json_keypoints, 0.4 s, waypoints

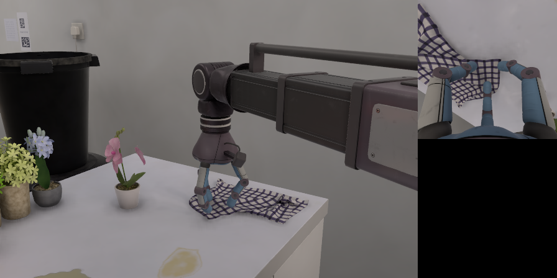R 681 208 1010, -1 0 -100, 23 97 0, 44, tips 0 -30 146, 26 15 146, -26 15 146. Camera -77 369 1367, 94 -18 -28, -19 -98 0
{"arm": {"points": [682.1, 207.8, 1129.9, 673.9, 176.2, 1010.0, 688.4, 238.9, 1009.8], "thumb": [0.0, -30.2, 146.4], "index": [26.2, 14.7, 146.3], "middle": [-26.2, 15.1, 146.4]}}

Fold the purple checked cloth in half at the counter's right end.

{"arm": {"points": [682.0, 207.9, 1114.6, 673.8, 176.1, 994.7, 688.4, 239.1, 994.5], "thumb": [0.0, -30.1, 146.3], "index": [26.4, 15.4, 146.9], "middle": [-26.7, 15.8, 146.1]}}
